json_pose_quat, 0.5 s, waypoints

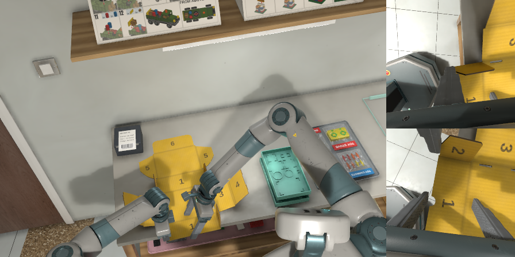R 529 128 20, 3 38 -92, 98 -18 -4, 96. L 504 236 51, 0 0 -100, 98 -20 0, 0. Base. Camera -236 334 1473, 63 -21 -75, -40 -91 -7
{"right": {"position": [0.529, 0.128, 0.020], "rotation": [0.139, -0.755, -0.626, -0.138], "gripper": 0.096}, "left": {"position": [0.504, 0.236, 0.051], "rotation": [0.001, -0.774, -0.633, 0.001], "gripper": 0.000}, "base": [0.000, 0.000, 0.000]}

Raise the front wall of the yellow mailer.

{"right": {"position": [0.528, 0.127, 0.010], "rotation": [0.149, -0.754, -0.627, -0.126]}, "left": {"position": [0.552, 0.226, 0.087], "rotation": [-0.001, -0.774, -0.633, -0.001]}}
